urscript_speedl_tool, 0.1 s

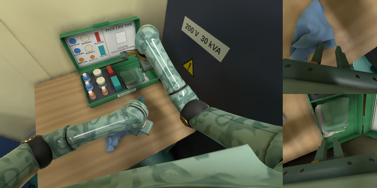R 6 451 454, -7 95 32, -40 -32 86, 17. L -7 560 195, 8 98 17, 90 0 -43, 32. Base. Head -11 56. Camera 616, 0 83 56, 100 0 0

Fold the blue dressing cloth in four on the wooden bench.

speedl(in_tool([0.000, 0.000, 0.000, 0.00, 0.00, 0.00]), a=5) # right
rq_move(215) # right
speedl(in_tool([0.007, 0.030, 0.043, 0.04, -0.11, -0.06]), a=5) # left
rq_move(181) # left
set_base([0.000, 0.000, 0.00])
set_head([0.00, 0.00])
